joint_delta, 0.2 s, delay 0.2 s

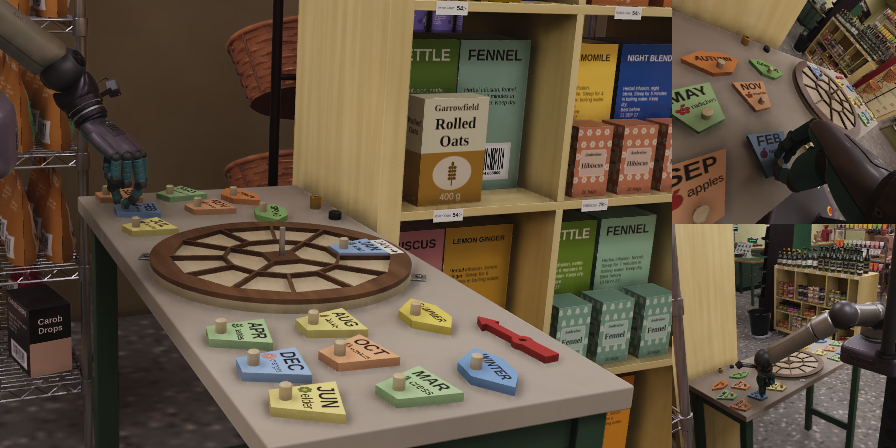R joints -94 78 -51 81 23 54 102, 378 389 30, -1 0 -100, 65 -76 -1, 9, tips 15 34 125, 24 58 126, 6 58 125, -10 40 66, -21 39 60. Torso joints 689. Base. Camera 0 -1224 437, 42 87 -26, 90 -42 5

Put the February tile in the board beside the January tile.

R500501500499500499501491t501508497i499496498m500496498r500500498l500500498 B500500500
